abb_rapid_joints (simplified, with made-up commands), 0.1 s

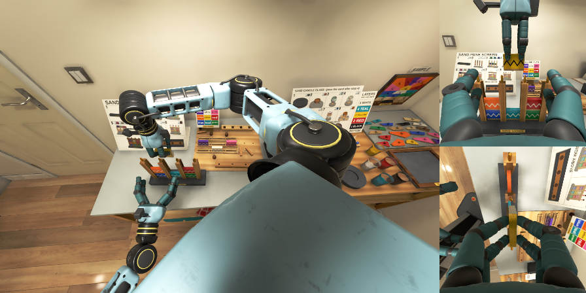R joints 70 38 -76 103 -108 96 -69, 469 -141 286, 4 -6 -100, 66 -75 7, 7, tips 19 -11 130, 19 12 131, -19 11 130, -19 -11 130. L joints 20 37 -80 105 77 32 43, 398 -53 249, 65 -75 9, -75 -66 0, 110, tips 19 63 131, 19 -63 131, -19 -63 131, -19 63 131. Torso joints 872. Base. Head -49 55. Camera 102 -53 761, 37 -43 -82, -75 -66 0
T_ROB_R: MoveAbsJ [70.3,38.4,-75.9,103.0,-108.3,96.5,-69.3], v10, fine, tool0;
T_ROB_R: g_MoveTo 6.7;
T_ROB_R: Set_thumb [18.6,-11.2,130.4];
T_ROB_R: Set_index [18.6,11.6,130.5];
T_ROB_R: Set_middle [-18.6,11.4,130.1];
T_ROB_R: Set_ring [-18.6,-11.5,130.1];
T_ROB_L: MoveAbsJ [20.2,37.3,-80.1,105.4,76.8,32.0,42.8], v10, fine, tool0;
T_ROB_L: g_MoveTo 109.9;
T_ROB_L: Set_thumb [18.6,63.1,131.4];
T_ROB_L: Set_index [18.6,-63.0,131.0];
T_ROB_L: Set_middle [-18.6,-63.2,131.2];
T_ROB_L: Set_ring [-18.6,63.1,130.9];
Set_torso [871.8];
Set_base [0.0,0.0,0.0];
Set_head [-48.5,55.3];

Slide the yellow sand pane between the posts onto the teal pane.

T_ROB_R: MoveAbsJ [69.6,38.0,-76.4,102.5,-109.2,95.4,-69.3], v40, fine, tool0;
T_ROB_R: g_MoveTo 0.0;
T_ROB_R: Set_thumb [18.6,-1.4,126.2];
T_ROB_R: Set_index [18.6,-4.2,123.3];
T_ROB_R: Set_middle [-18.6,-3.3,123.1];
T_ROB_R: Set_ring [-18.6,3.3,123.0];
T_ROB_L: MoveAbsJ [20.3,37.4,-80.1,105.3,76.7,32.0,42.9], v10, fine, tool0;
T_ROB_L: g_MoveTo 109.6;
T_ROB_L: Set_index [18.6,-63.1,130.6];
T_ROB_L: Set_middle [-18.6,-62.9,130.6];
T_ROB_L: Set_ring [-18.6,62.8,131.0];
Set_base [0.0,0.1,0.0];
